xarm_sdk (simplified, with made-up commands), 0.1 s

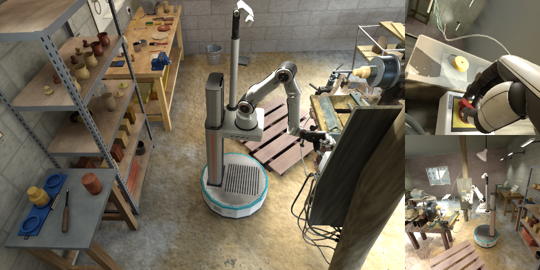R 543 -336 248, 15 -99 1, 90 14 40, 9, tips 24 51 176, 34 84 179, 9 79 177, -14 57 91, -30 56 82. Base. Camera 76 -1330 1387, -18 67 -72, 98 20 -5
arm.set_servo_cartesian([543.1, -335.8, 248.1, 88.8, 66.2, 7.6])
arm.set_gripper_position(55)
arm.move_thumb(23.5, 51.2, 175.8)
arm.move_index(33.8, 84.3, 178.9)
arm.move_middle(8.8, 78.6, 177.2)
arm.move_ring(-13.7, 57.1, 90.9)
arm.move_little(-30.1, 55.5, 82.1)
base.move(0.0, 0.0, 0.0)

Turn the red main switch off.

arm.set_servo_cartesian([538.3, -336.1, 245.2, 91.0, 75.7, 9.6])
arm.set_gripper_position(0)
arm.move_thumb(24.3, 76.4, 166.7)
arm.move_index(30.9, 65.7, 171.9)
arm.move_middle(8.0, 68.1, 171.8)
arm.move_ring(-13.7, 57.1, 87.0)
arm.move_little(-29.1, 56.6, 78.2)
base.move(-0.2, 0.0, 0.0)
